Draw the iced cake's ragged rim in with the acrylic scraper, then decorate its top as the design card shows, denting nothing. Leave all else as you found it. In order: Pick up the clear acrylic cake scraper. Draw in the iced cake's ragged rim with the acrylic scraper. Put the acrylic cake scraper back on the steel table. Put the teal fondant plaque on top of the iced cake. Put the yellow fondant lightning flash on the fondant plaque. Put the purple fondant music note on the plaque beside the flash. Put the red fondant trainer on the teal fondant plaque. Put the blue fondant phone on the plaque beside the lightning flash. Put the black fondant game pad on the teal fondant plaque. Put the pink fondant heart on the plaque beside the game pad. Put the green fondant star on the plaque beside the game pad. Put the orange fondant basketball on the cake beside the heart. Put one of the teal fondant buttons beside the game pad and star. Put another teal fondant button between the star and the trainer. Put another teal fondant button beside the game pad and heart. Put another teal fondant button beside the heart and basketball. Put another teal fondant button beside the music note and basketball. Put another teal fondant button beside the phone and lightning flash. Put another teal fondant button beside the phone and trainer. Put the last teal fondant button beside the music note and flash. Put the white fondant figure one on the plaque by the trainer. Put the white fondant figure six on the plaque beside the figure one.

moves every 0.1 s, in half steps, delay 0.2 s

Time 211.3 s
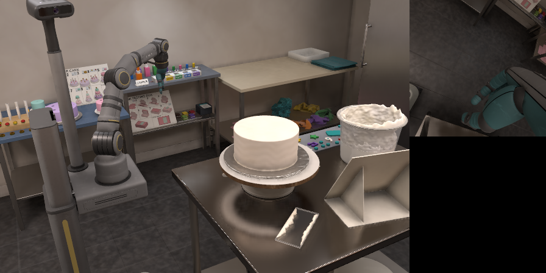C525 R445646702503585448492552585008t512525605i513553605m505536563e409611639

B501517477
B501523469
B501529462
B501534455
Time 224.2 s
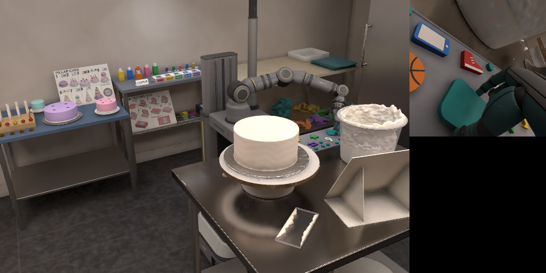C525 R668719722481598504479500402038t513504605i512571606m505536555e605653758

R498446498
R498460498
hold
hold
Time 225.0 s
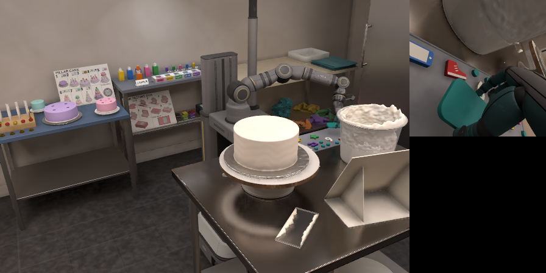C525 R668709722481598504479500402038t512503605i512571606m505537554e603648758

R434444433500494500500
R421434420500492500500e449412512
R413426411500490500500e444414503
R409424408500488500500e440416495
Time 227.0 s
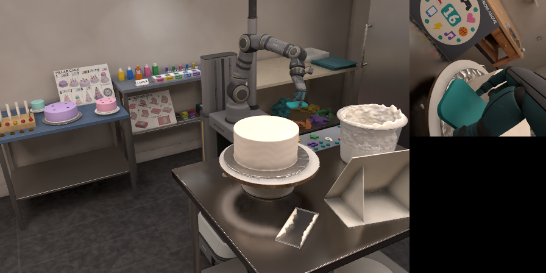C525 R595649648481598499508500400038t512504605i512571606m505537554e556602740

R397490392500490500500
R395500390498490500500
R395504392498488500500
R403510401498490500500
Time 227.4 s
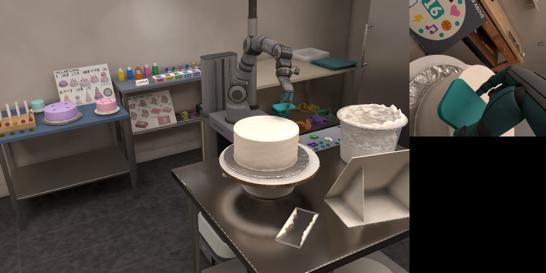C525 R577645629481598498514501401038t512504604i512571606m505537554e560603733

R416520413500492500500
R436534433
R454544452
R477546474
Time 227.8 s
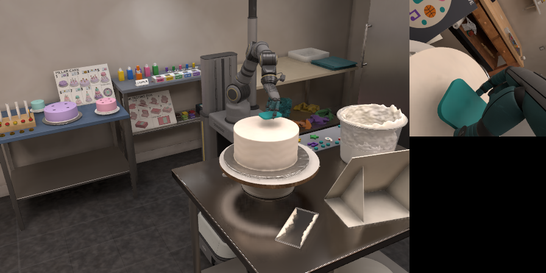C525 R561647612481598497520501402038t512504604i512571606m505537554e561608718

R490538490
R498524498
hold
hold
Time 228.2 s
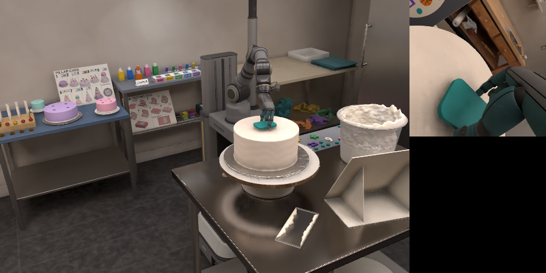C525 R556654608481598497520501402038t512504604i512571606m505537554e561611712

hold
R504498497
R505498493
R505500493
hold
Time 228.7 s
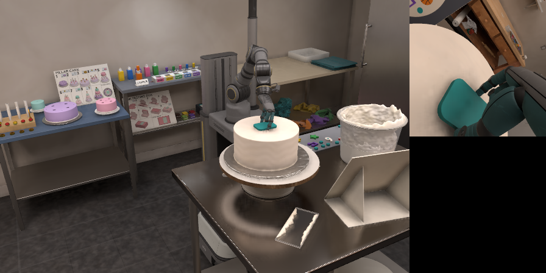C525 R556655608481598496520500402038t512504604i512571606m505537554e561611713

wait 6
R500500500
hold
Rt501506501
hold
hold
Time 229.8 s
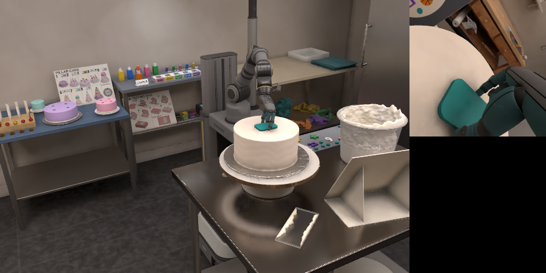C525 R557655607481598496520500402038t512504604i512571606m505537554e561612712

Rt500503500i500497500
Rt499500500i500501500
Rt499499500
Rt500499500i500502500
Rt500498500i500502500
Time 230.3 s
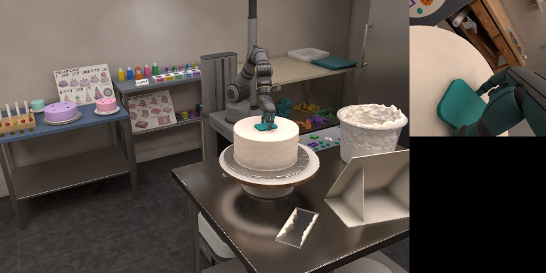C525 R557655607481598496520500402039t512503605i512572606m505537554e561612712

Rt500498500i500502500
R500490500i500504500m500500501
R500474502t501500500m500499504
R507458517m500500505
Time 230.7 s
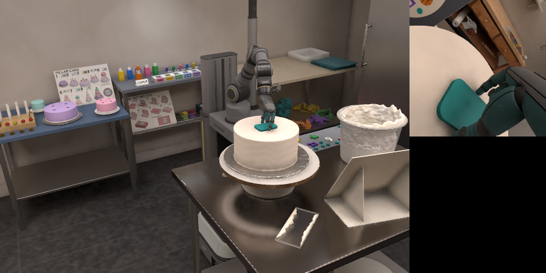C525 R557655607481598496520500402043t512500605i512574606m505537554e561612712

R522448540500498500500m500500505e502480540
R541452572m500500504
R558466601500496500500
R566482619500496500500i500501500m500500502
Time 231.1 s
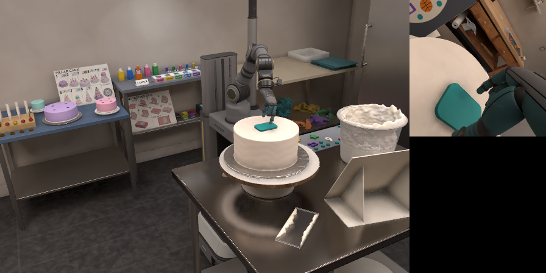C525 R559648611481598496521500402044t512501605i512577606m505537560e561610715

R570492629500494500500
R570502629502494500500
R572512627504492499500
R571526623502494500500
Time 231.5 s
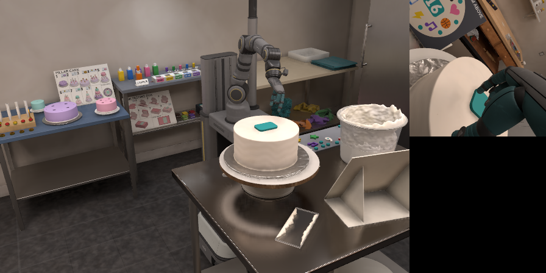C525 R571645632481598494524499403044t513501605i512578606m505537562e553602733

R568544617500494500500
R565566612500494500500
R560586600500494500500
R555600593502494500500
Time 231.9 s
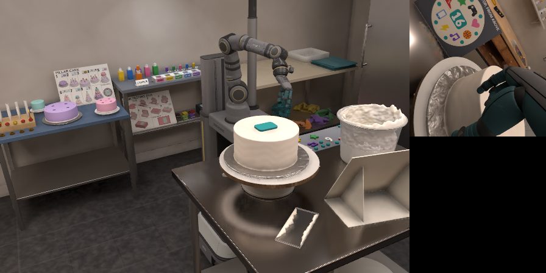C525 R584650653482598494528499404044t513501605i512578606m505537562e531601738

R552606590502494500500
R552608588502494500500
R552606588502494500500
R551608586502494500500
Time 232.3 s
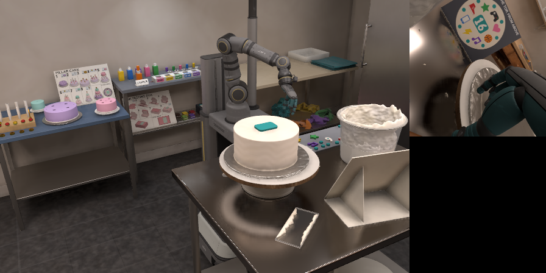C525 R594668670482598493531499405044t513501605i512578606m505537562e529601741

R552606588502494500500
R549606584500494500500
R549600582500494500500
R543592575502494498500
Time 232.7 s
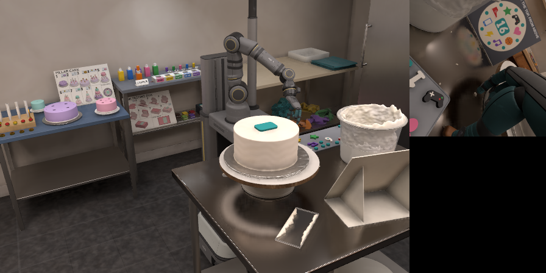C525 R603687686482598493534499406044t513501605i512578606m505537562e537600741

R539580566
R531566553502496498500
R525552542
R516534528
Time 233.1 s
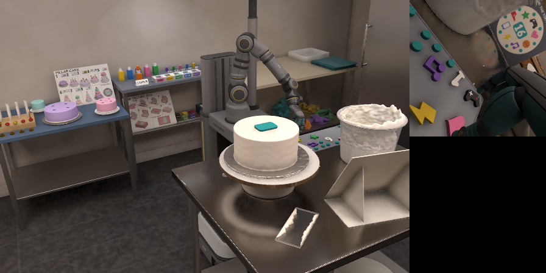C525 R611703699482598492537499407044t513501605i512578606m505537562e552601742

R509518513
hold
R500500498
hold
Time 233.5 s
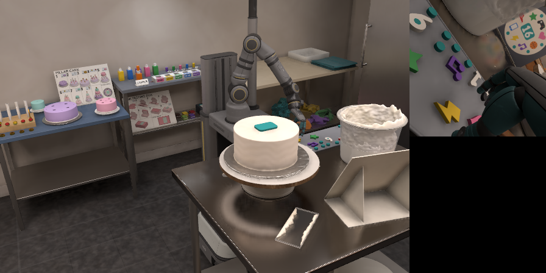C525 R614709704483598492538499408044t513501605i512578606m505537562e560602743

R498498498
R498506498t500504500i500496500
R498518498500498500500t500509500i500491500
R498530498t500510500i500490500
R500536498t500509500i500490500e536512509
R500538498t500508500i500497500
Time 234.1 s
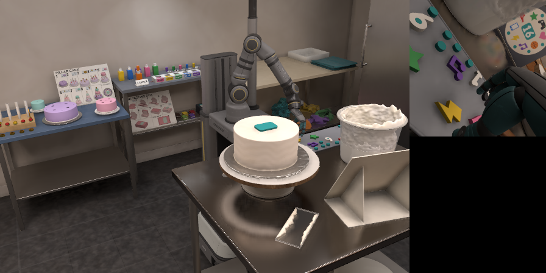C525 R614710704483598492538499408039t513504605i512574606m505537562e561603743

R500536498i500495500
R498530498t500506499i501489498m500500499
R498522498t500499500i500497500m500499500
R498514498t501503499i501496499
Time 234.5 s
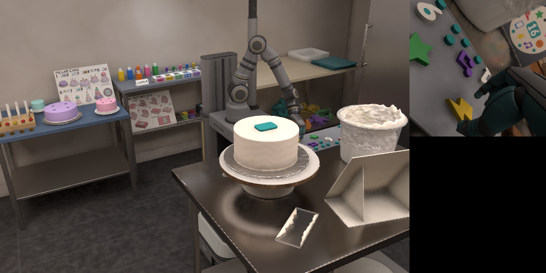C525 R614716704483598492539499408025t512514605i512566606m505537562e567605744

Rt500499500i500503500m500500501
R500502498i500502500
Rt500499500
hold
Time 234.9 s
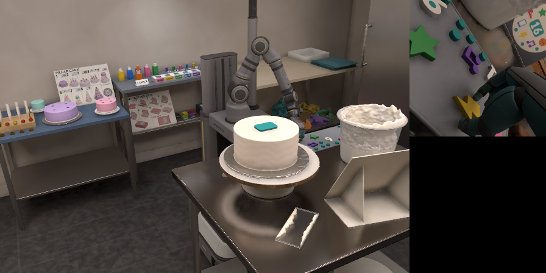C525 R614720704483598492539499408019t513517604i513560605m505536562e570606745

hold
Rt500505500i500496500
hold
Rt500505500i500496500
Rt500504500i500496500
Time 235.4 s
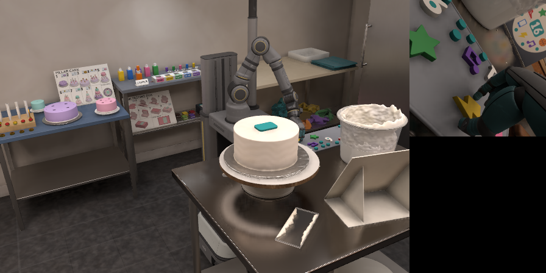C525 R614720704483598492539499408019t513518604i513561605m505536563e570606745

Rt500504500i500496500
Ri500496500
Rt500501500i500499500
Rt500504499i500495499m500500499
Rt501509498i501491498m500500497
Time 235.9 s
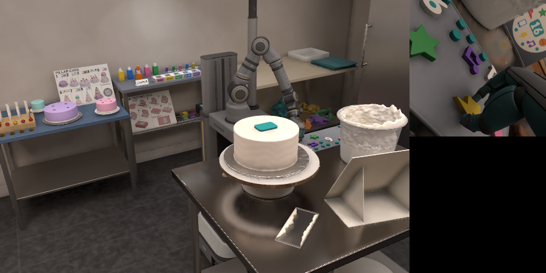C525 R614720704483598492539499408012t513522605i513557606m505536563e570606745

hold
R500496498t500510497i501490497m500500497
R498488498i501490497m500500497
R498476498t500510497i501489497
R498464498m500500497
